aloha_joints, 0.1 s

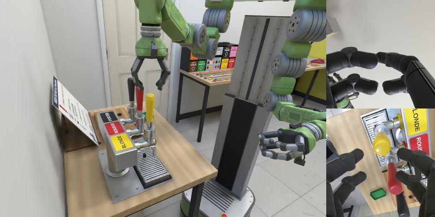R joints -12 41 60 17 105 165 150, 626 -84 402, 0 0 -100, 83 -55 0, 44, tips 18 -30 147, 18 30 147, -18 30 147, -18 -30 147. L joints 40 -16 9 115 93 -78 -154, 522 280 285, 92 -36 -16, 40 85 35, 0, tips 0 0 147, 18 -11 108, -18 -11 108, -18 11 108. Torso joints 834. Base. Camera 1010 352 605, -64 -62 -45, -71 70 4
[0.690, -0.273, 0.148, 2.010, 1.621, -1.362, -2.688, 0.00, 0.000, 0.000, 0.147, 0.018, -0.011, 0.108, -0.018, -0.011, 0.108, -0.018, 0.011, 0.108, -0.204, 0.722, 1.042, 0.304, 1.825, 2.883, 2.613, 0.35, 0.018, -0.030, 0.147, 0.018, 0.030, 0.147, -0.018, 0.030, 0.147, -0.018, -0.030, 0.147, 0.834, 0.000, 0.000, 0.000]

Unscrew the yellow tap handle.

[0.689, -0.274, 0.149, 2.011, 1.621, -1.362, -2.688, 0.00, 0.000, 0.000, 0.147, 0.018, -0.012, 0.109, -0.018, -0.012, 0.108, -0.018, 0.011, 0.109, -0.202, 0.692, 0.996, 0.379, 1.824, 2.883, 2.768, 0.35, 0.018, -0.030, 0.146, 0.018, 0.030, 0.147, -0.018, 0.030, 0.147, -0.018, -0.030, 0.147, 0.834, 0.000, 0.000, 0.000]
